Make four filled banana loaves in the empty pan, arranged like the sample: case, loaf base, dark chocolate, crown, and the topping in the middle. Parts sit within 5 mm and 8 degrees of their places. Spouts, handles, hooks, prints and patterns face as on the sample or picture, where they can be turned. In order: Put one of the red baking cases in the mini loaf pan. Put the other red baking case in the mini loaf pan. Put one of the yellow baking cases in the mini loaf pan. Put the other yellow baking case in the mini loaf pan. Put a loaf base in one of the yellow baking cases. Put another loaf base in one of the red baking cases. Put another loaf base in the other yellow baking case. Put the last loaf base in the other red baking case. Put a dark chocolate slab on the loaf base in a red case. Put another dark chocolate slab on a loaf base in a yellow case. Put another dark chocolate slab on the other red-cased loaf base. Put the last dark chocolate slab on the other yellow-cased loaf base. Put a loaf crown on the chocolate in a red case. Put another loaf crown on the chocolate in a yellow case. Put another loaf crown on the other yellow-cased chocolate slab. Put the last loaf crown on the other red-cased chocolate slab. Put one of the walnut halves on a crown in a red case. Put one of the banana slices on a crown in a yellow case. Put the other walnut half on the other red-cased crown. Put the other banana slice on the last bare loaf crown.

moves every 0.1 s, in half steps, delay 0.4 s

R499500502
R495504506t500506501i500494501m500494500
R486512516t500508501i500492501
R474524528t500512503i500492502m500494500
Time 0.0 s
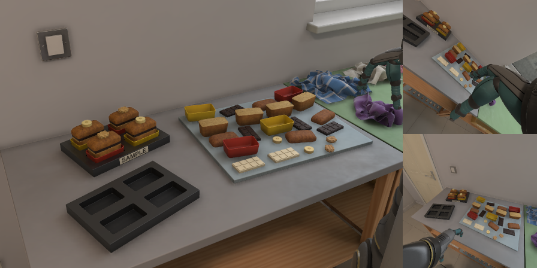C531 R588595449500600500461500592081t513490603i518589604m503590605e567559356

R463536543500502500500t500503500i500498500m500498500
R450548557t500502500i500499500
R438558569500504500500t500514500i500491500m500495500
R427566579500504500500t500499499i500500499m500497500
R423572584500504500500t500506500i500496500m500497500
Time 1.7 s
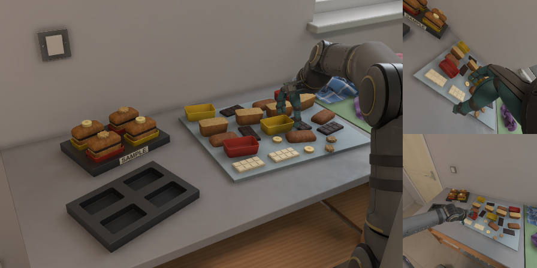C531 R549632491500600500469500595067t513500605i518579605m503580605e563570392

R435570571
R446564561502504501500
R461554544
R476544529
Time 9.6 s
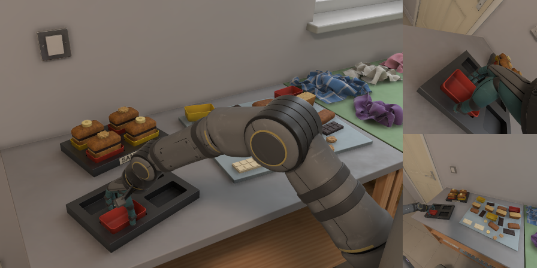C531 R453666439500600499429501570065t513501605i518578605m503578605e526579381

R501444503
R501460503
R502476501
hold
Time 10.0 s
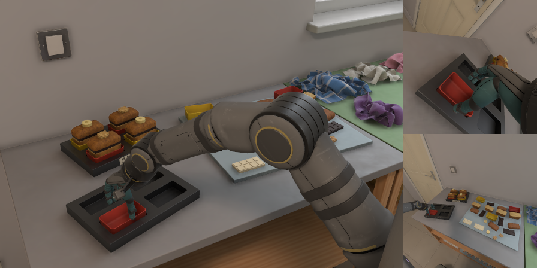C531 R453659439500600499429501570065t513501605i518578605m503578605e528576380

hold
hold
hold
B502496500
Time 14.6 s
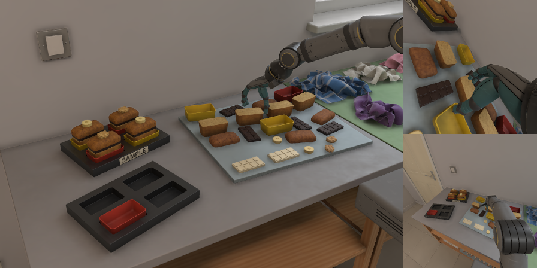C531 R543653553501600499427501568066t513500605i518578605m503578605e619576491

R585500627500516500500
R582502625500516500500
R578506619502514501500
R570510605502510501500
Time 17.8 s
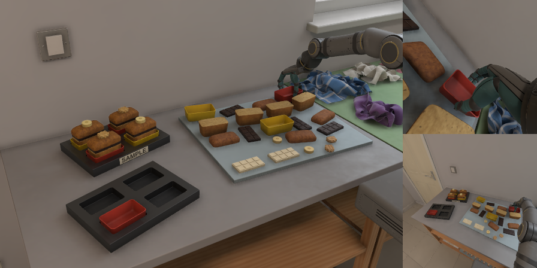C531 R576665604500600500443500582053t513505604i518570605m504571605e627596517

R500440500
R502434501
R502438501
R501448498
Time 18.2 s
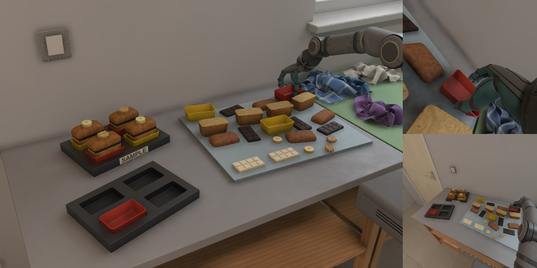C531 R576662604500600500443500582053t513506604i518570605m504571605e627595516

R501464498
R500478500
hold
hold
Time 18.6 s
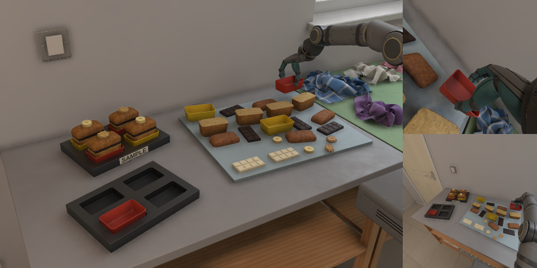C531 R577652604500600500443500582053t513506604i518570605m504571605e628592515

hold
B500501500
B500507500
B500518500
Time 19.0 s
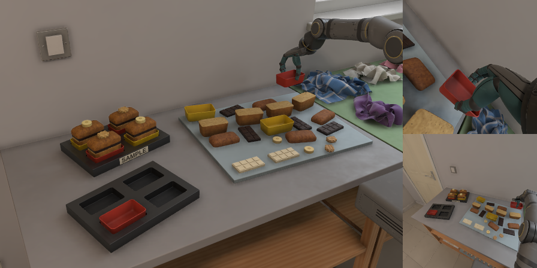C531 R576649604500600500443500582053t513506604i518570605m504571605e628592514

B500532500
B500544501
B501554501
B501561501
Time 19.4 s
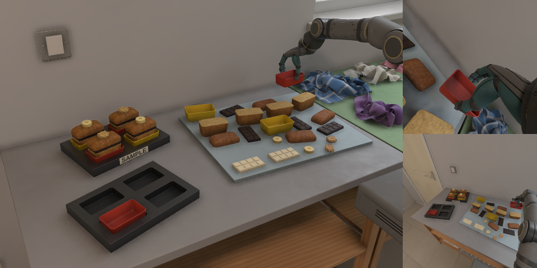C531 R574649603500600500443500582053t513506604i518570605m504571605e625592513

B501565500
B500566501
B500563501
B500557501
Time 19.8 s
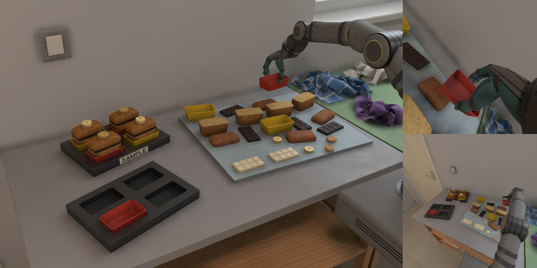C531 R558649595500600500443500582053t513506604i518570605m504571605e612592506

B501549500
B501539500
B500526500
B500512500
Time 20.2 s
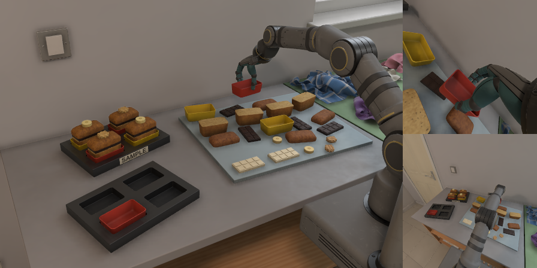C531 R533649582500600500443500582053t513506604i518570605m504571605e588592494

R506498501
hold
hold
hold
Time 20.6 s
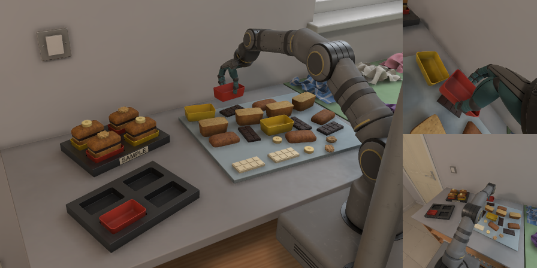C531 R520649575500600500443500582053t513506604i518570605m504571605e573592486

hold
hold
R493500487
R483500470
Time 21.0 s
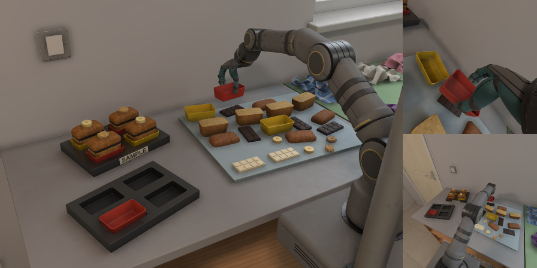C531 R520649575500600500443500582053t513506604i518570605m504571605e572592486

R469498448500498500500
R458498428
R444498407500496500500
R434500392500496500500
R427500381500494500500
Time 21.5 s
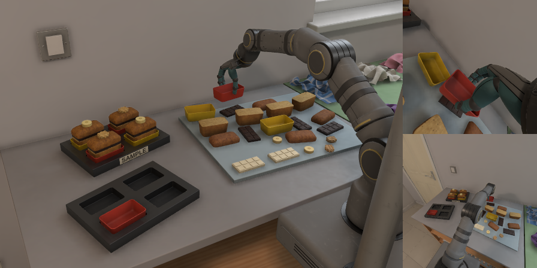C531 R519649574500600500443500582053t513506604i518570605m504571605e572590485

R425500376498492499500
R424500373498492499500
R423498372498492499500
R423500372500492500500
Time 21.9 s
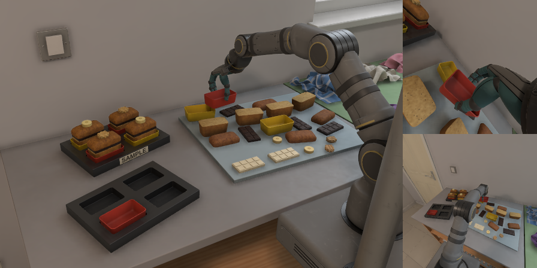C531 R510649558500600501441499581053t513506604i518570605m504571605e569580474

R423498372500492500500t501506500
R424500373500492500500
R423500372499492502500
R422500374499492502500
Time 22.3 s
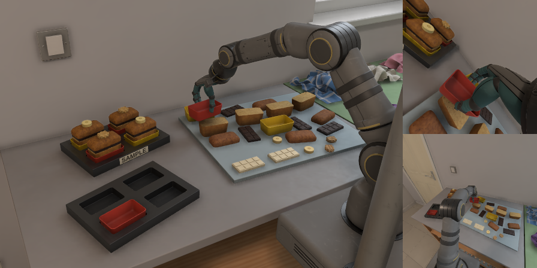C531 R498649540500600500438500578053t513506604i518570605m504571605e566576465

R422500374498492499500
R423500375498492499500
R423504375
R427512377500494500500
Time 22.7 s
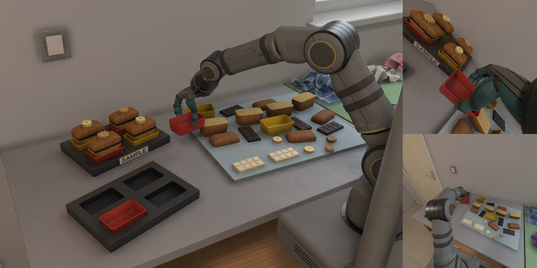C531 R484649516500600500434500575053t513506604i518570605m504571605e561573452

R430520383
R439532400499496502500
R452540423499496502500
R470544451
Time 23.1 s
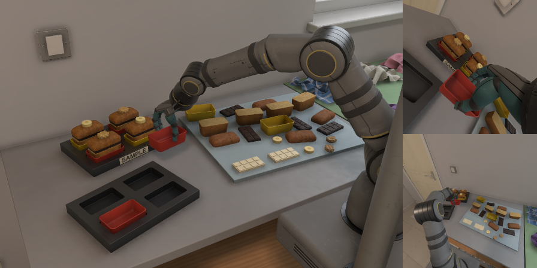C531 R471649495500600500431500573053t513506604i518570605m504571605e555574444

R485540473
R495528488
R499514497
hold
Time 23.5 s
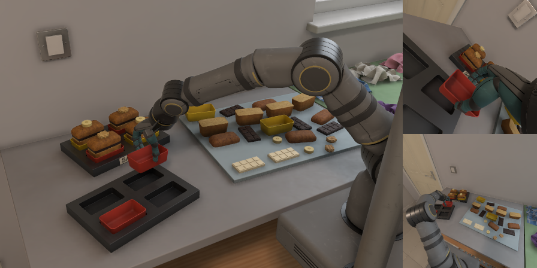C531 R461655479500600500430500571053t513506604i518570605m504571605e550579438

hold
hold
hold
hold
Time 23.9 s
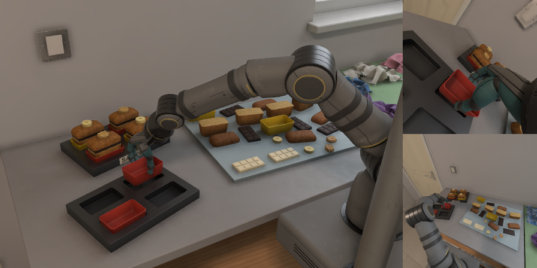C531 R460659477500600500429500571053t513506604i518570605m504571605e548580437

R503500504
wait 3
R501502503
R501508503500498500500
R501518503
R502526501
R502532501
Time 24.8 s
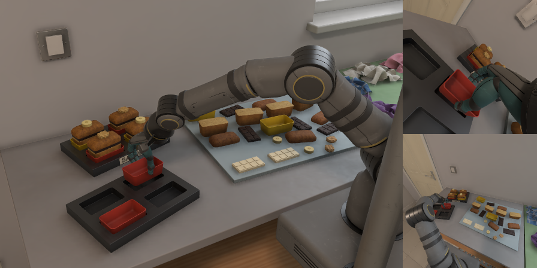C531 R460660477500600500429500571053t513506604i518570605m504571605e548580437

R502530501t500504500i500497500
R501522503t500501500i500499500m500499500
R501512503t500499500i500501500m500501500
Rt500499500i500502500m500502500
